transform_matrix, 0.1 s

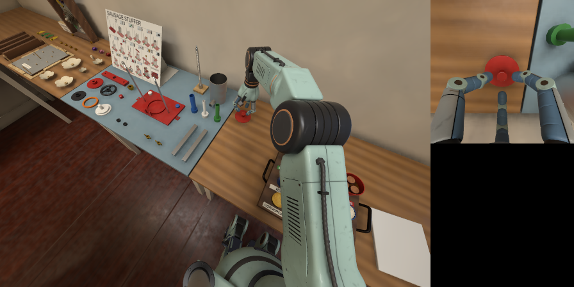R 537 361 64, -2 0 -100, 50 87 -1, 40, tips 0 -28 147, 24 14 147, -24 14 146. Base. Camera 33 242 613, 42 24 -88, 50 -87 0
matrix: -0.865 0.502 -0.015 0.537 0.502 0.865 0.000 0.361 0.013 -0.008 -1.000 0.064; gripper: 0.040; thumb: 0.000 -0.028 0.147; index: 0.024 0.014 0.147; middle: -0.024 0.014 0.146
base: 0.000 0.000 0.000

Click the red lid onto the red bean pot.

matrix: -0.865 0.502 -0.006 0.540 0.502 0.865 -0.003 0.361 0.004 -0.005 -1.000 0.041; index: 0.024 0.014 0.146
